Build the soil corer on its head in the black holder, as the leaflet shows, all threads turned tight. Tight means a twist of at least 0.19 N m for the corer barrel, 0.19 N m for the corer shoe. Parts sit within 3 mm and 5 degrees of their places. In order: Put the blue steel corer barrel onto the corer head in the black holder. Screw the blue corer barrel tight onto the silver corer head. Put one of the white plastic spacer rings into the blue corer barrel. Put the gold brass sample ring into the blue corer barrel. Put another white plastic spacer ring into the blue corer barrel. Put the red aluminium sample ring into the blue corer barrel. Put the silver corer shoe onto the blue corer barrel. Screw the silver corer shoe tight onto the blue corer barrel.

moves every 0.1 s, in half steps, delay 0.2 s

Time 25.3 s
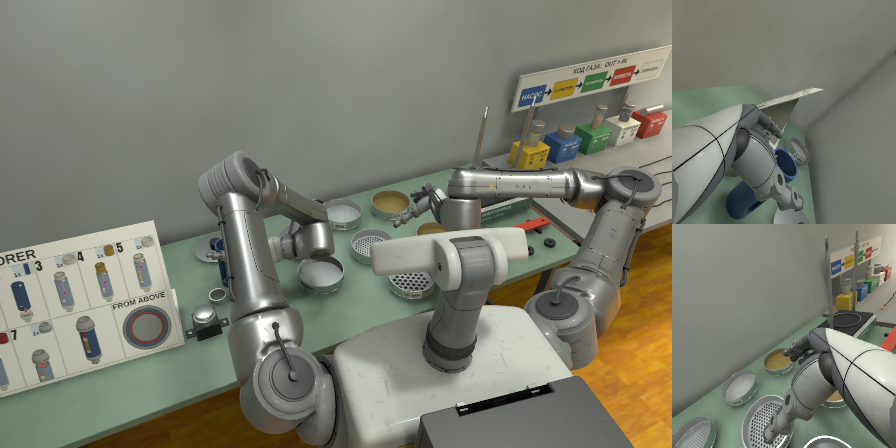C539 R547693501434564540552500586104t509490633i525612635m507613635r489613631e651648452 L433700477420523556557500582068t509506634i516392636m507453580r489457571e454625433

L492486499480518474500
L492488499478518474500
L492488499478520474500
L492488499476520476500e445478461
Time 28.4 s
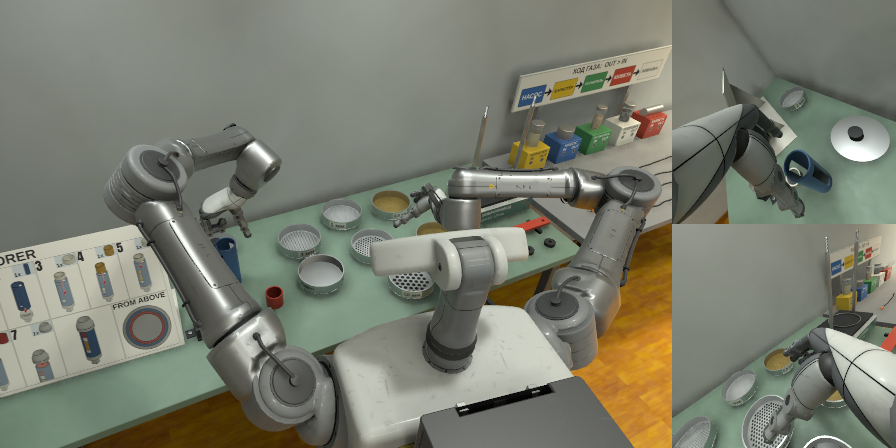C539 R546693501434564540552500586104t509490633i525612635m507613635r489613631e651648452 L431696479499600500598501517068t509508634i516394636m507453580r489457571e423613410

Lt500502499i507497499m499449546
Li505499500m501446530
Lt500501500m502465510
Lm501479501
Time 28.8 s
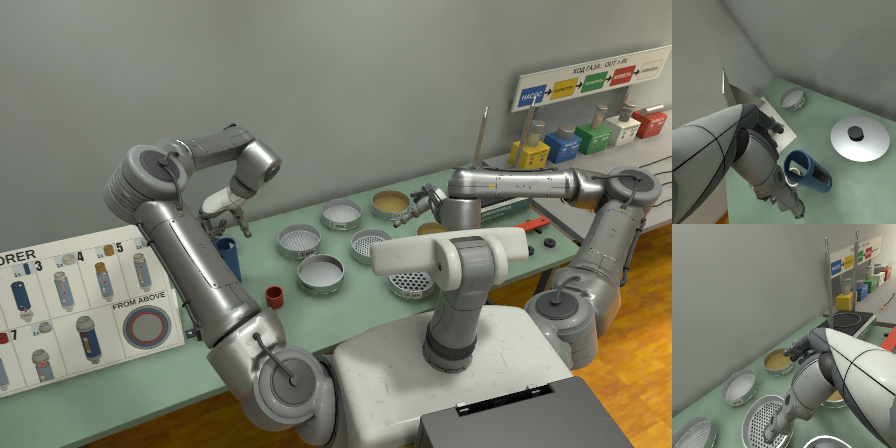C539 R546693501434564540552500586104t509490633i525612635m507613635r489613631e651648452 L431696479499600500598501517089t509509633i524390636m505418631r489457571e423613410

hold
hold
L498506498t500497501i500501500m500502500
L498514498t501493501i500504501m500507500
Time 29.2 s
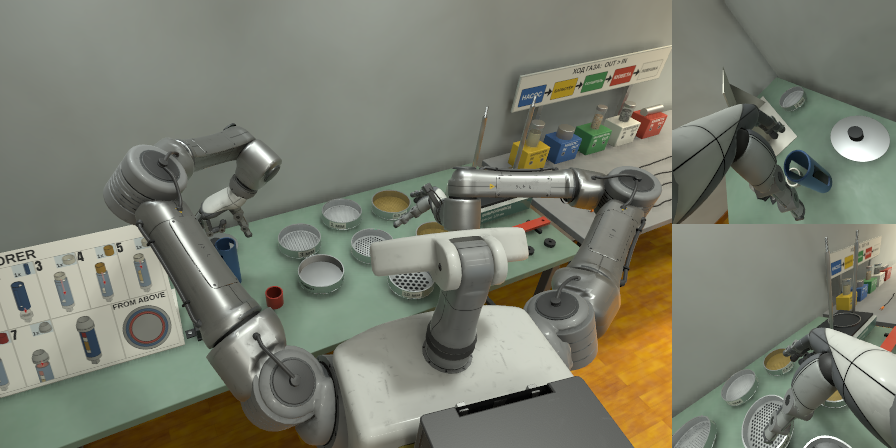C539 R546693501434564540552500586104t509490633i525612635m507613635r489613631e651648452 L431696479499600500598501517104t509510633i525388635m506388635r489457571e423613410

L500522498t502490501i500507500m500510500
L500528498500500498500t502490500i500509500m500510500
L501528496t502491500i500510500m500510500
L501526496t501491500i500510500m500511500e504512511
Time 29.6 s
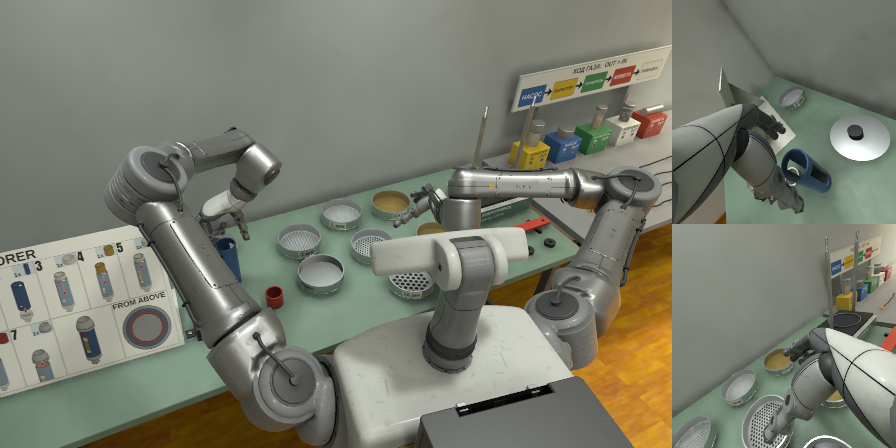C539 R546693501434564540552500586104t509490633i525612635m507613635r489613631e651648452 L431699479499600500598501517089t510501634i525395636m506396635r489457571e423615412

L500518498500502500500t502490500i500510500m500511500
L500510498t502490500i500510500m500511500
L501504496t502491500i500510500m500511500
Lt502491500i500511500m501511500
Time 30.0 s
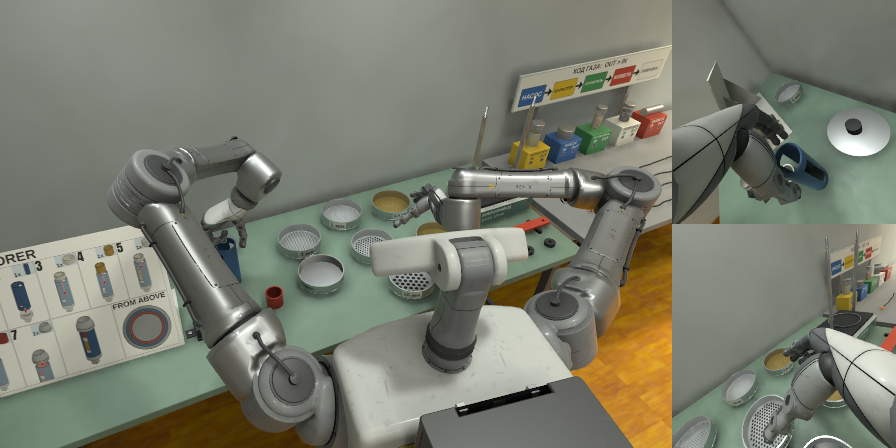C539 R546693501434564540552500586104t509490633i525612635m507613635r489613631e651648452 L431705479500600500599500517064t512489634i525408636m506410635r489457571e423616413

Lt501491500i500511500m501511500
Lt500503500i500511500m500507500
L500496498t500497499i500502499m500502499
L500488498t501485498i500504499m499505498r500500497
